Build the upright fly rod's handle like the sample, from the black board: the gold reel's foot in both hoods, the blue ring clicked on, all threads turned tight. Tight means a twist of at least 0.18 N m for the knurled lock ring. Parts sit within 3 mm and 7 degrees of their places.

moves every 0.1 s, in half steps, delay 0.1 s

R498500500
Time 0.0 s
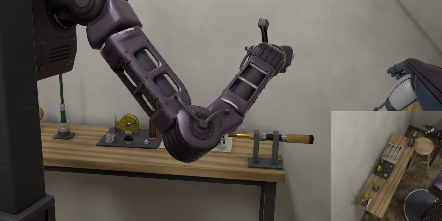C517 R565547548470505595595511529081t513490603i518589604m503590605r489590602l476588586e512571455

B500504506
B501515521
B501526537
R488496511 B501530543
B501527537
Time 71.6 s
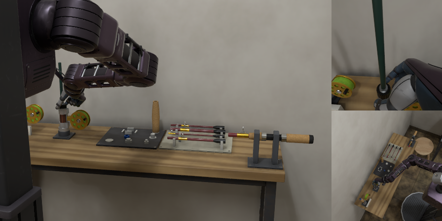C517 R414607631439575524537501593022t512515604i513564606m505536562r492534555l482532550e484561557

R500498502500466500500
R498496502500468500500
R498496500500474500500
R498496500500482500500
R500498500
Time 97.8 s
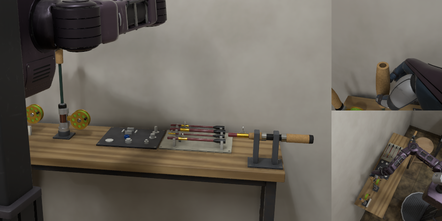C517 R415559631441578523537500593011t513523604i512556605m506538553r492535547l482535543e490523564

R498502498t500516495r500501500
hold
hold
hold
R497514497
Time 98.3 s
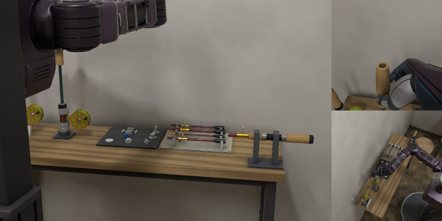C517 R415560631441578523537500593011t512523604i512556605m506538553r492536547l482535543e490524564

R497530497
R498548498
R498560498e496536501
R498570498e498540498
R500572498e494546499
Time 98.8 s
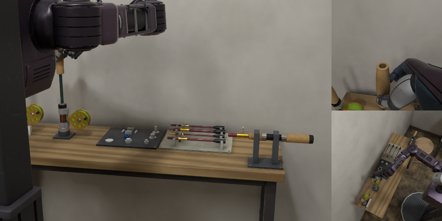C517 R415569631441578523536500593011t512523604i512556605m506538553r492536547l482535543e489530564

R500572498e493550497
R500572498e495546495
R497564497
R497552497
R497536497
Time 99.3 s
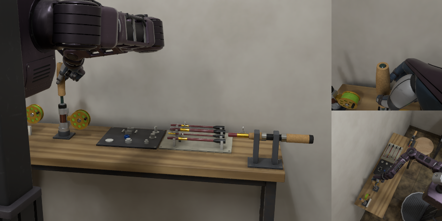C517 R415588631441578523536500593011t512523604i512556605m506538553r492536547l482535543e488541563

R498522498
hold
hold
R500502498
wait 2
Rt500508498i501491498
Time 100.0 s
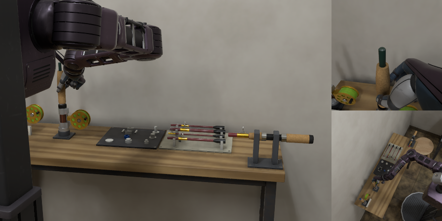C517 R415593631441578523537500593012t512523604i512556605m506538553r492536547l482535543e487545562

R500500498t499500500i500499500
Rt500498500i500502500
Rt500496500i500504500
Rt500496500i500504500
R502498498
R514498491t500498500m500499504r500500501l500499503
R529498485m500498506r500498505
R553504482500500498500t500499500m500498506r500499504l501498505e543492480
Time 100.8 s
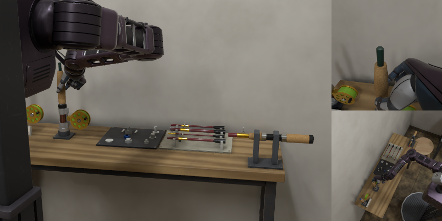C517 R416593630441578523537500593018t512518604i512561605m506537553r492536547l482535543e488545562

R569514480499502496500m499500505l500500503e553492471
R580532482497502495500m499501504r500498503l500500502e552500468
R585550485496502491500r500498503l500500501e544508467
R588558488495502489500l500500501e539510466
R588560490495502489500l500500501e536510467
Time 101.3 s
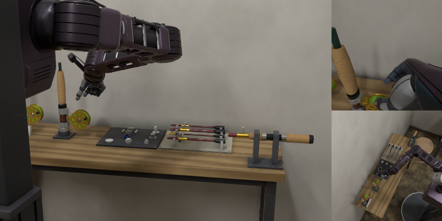C517 R434599626445580522538500593019t512517604i512562605m505536561r492533553l482534548e501545554

R588562490495504489500r500501501l500500501e530512470
R588562488495504489500r500501501l501499501
R588560488495504489500r500501501l501499501
R584560489495502489500
R569562495496502491500
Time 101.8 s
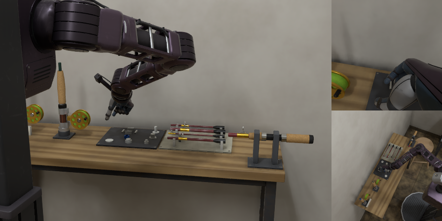C517 R458616623454586520540500591019t512517604i512562605m505536562r492534555l482533550e508549546

R549562497496502493500
R520550499e488524501
R502536500e485520506
R496520499
hold
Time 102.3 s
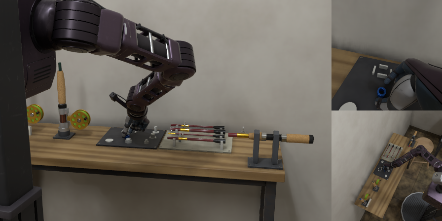C517 R469630623458589518541501591019t512517604i512562605m505536562r492534555l482533550e507554545

hold
hold
R497500503t500505500i500495500
R497504505
Ri500494500
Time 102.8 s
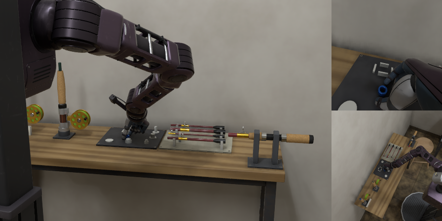C517 R469631623458589519541500591016t512519604i512560605m505536562r492534555l482533550e506555545

Rt500504500i500494500
Rt500504500i500494500
Rt500504500i501494500
Rt500504500i501493500
Rt500505500i501493500
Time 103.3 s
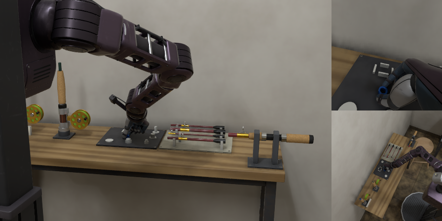C517 R469631624458589519541500591008t513524605i513553606m505536562r492534555l482533550e506556545

Rt500504499i500495498
R498500498t500509497i501491496m500500498r500500498l500500499
R498486498t501514495i502486494m500500497l500500498
R496466501r500500497
R484442502500496500500t501510497i501491497m500500497l501500498
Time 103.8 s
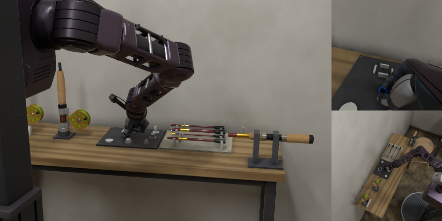C517 R469629623458589519542500591006t513525604i513550605m505537560r492534554l482533549e506555545

R468428503500492500500t501506498i501495498r500500498l501500498
R452418507500490500500m500500497r500500498
R442416507500488500500i501494498r500500498l500500498e494436528
R436414508500486500500t500506499m500500498e490430529
R436414508500486500500t500507498i501493498m500500498r500501498l500501499
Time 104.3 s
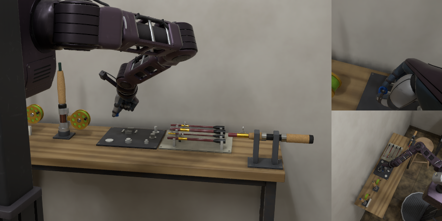C517 R459610625457589516534500594006t513525604i513551605m505537556r492533551l483533546e508543549

R436414508498486500500t500506499i501494499
R436414508498484500500t501508498i501493498l500501499
R436414508500484500500t501506499i501494499r499501499
R436414508500486500500i501494498e470432521
R436414508500486500500r500501500
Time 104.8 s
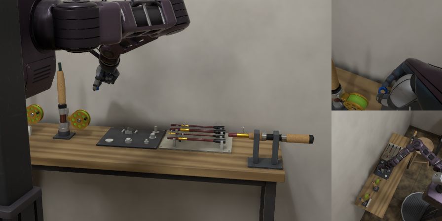C517 R443588627455589510522501598006t513525604i513551606m505537555r492535549l482534544e503527555

R436414508500486500500m500500501
R434416509500486500500
R434422509500486500500
R426440509500490500500e451462519
R424464509500494500500e446476523
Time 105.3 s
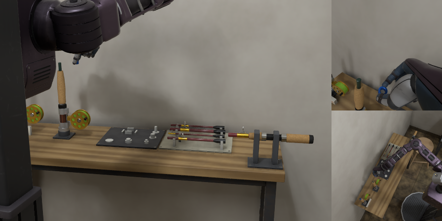C517 R427567630454589504510501599006t513525604i514551605m505537556r492535549l482534544e494512560

R436486507500496500500e454492521
R454500504e465502516
R476502501
hold
hold
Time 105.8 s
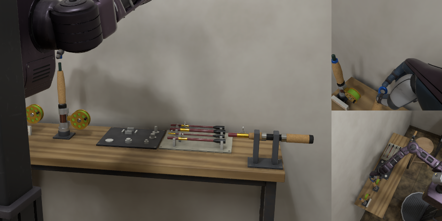C517 R415565631454589503508501600006t513525604i514551605m505537556r492535549l482534544e483509564

hold
hold
R498502498
R498506498
R496510501
R496512501
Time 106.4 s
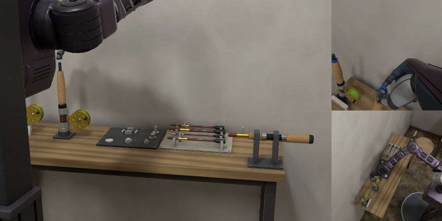C517 R415566631454589503508501600006t513525604i514551605m505537556r492535549l482534544e483509564

R496512501
R498510498
R498510498
R500512498
R500512498
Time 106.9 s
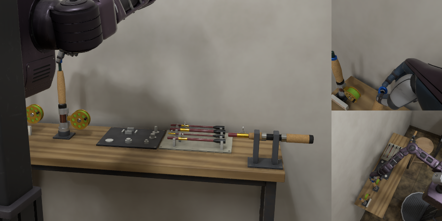C517 R414569632454589503508501600006t513525604i514551605m505537556r492535549l482534544e483511565

R498512498
R498510498
R498510498
R498510498t502506498
R498512498
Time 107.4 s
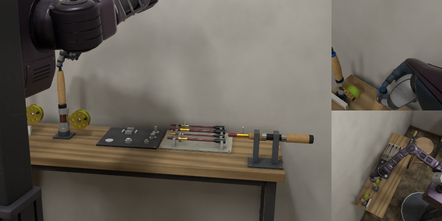C517 R415572632454589503508501600006t513525604i514551605m505537556r492535549l482534544e483514565

R498512498
R498512498
R498510498
R498506498
hold
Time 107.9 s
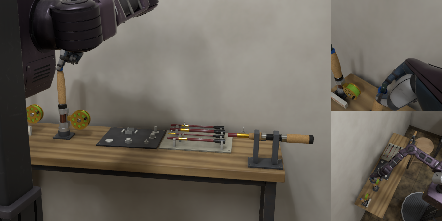C517 R415575632454589503508501600006t514525604i514551605m505537556r492535549l482534544e483516566

hold
Rt500504499i500497499
R498498498t500501500i500499500
R498498498501500494500t500498500i500502500
R497496497503500487500t500497500i500503500
R495492497503502479500e474472504
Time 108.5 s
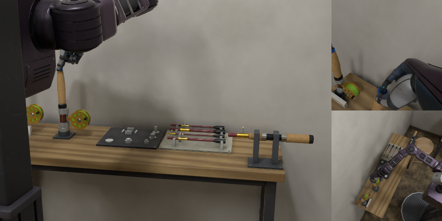C517 R415575632456590503508500600009t514523604i513552605m505537556r492535549l482534544e482516566

R495484495504502472500i500503500e466462504
R495482495503500470500t499500500i499503500m500500502r500499502l500500502e464460502
R495484495504500472500r500499504l500500503e466466502
R497490497502500481500l500499502e478480501
Rm500500502r500500503l500500501
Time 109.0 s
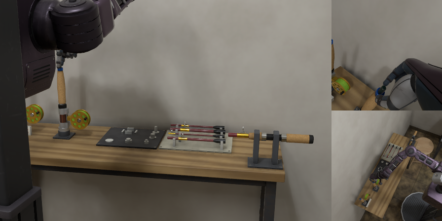C517 R415572631477597506508495600012t513522604i513556605m505537557r492534552l482534547e475508567

Rl500500501
Rm500500502r500500502
Rm500500502l500500501
R498500498t499504500i500495500m500500504r500499502l500499503
R496504499m500500503
R496506499t500504500i501494500
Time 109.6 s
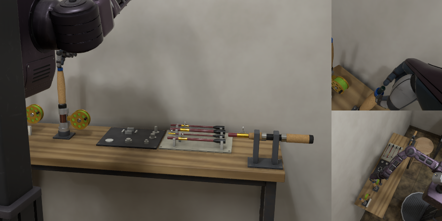C517 R415572631479598506508495600011t513523604i513556606m505536560r492534555l482533548e474507567

Rt500504500i500495500
Ri500497500
Ri500496499
Rt501513495i502485494m500500498r500500498l501500498
Rt501515494i503482493m500500497
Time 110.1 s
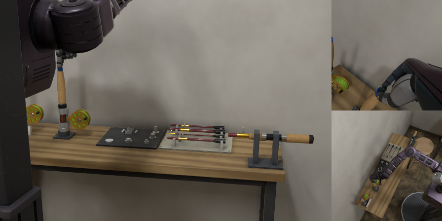C517 R415573631479598506508495600002t513528604i513550606m505537562r492533556l482533550e473508567

R500500498t502515494i503483493r500500497
R500502498t502516494i504482492m500500497l501500498
R499508496502500500500r500500497
R497512497t501515495i503483493m500500497l500500498
R497518497502500500500t501513496i503485494r500500498l500500498
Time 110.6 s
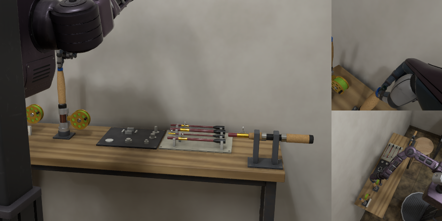C517 R415573631479597507508494600000t513530603i513547605m505537558r492533552l483533547e473508567

R497522497504500499500t501507498i502490497m500500497r500500498l500500498
R498528498t500506498i500491496r500500498
R496532499502500498500t500505499i500491497m500500498r500500498l500500498
R496534499m500500498l500501498
Rt500509497i501486495m500501498r499501499l500501499
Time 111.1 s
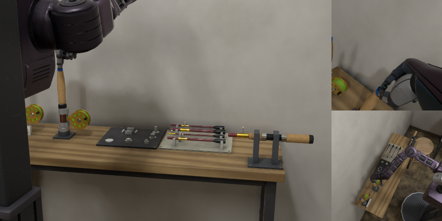C517 R415574631479597511508490599000t514532603i514549605m505537555r492533549l482533544e474509567

Rt501515494i502479491m500501499
Rt501514494i503480491l500501500
R498532502t502513495i503481492r500501499l500501499
Rt500509497i501486495
R500524500t501504499i502495499l500499500
R500514498t501499500i502501500r500499501l500499501
